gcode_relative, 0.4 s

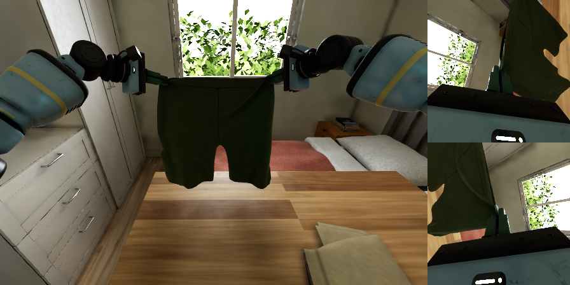R 765 -184 509, 79 45 -42, 46 2 89, 3. L 762 160 506, 66 -67 -34, -47 -1 -88, 3. Base. Head 0 30. Camera 149 0 629, 87 0 -50, 0 -100 0

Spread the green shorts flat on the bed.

T1 G91 G1 X0.0 Y0.0 Z0.0 A0.0 B0.0 C0.0 S0.0
T2 G91 G1 X0.0 Y0.0 Z0.0 A0.0 B0.0 C0.0 S0.3
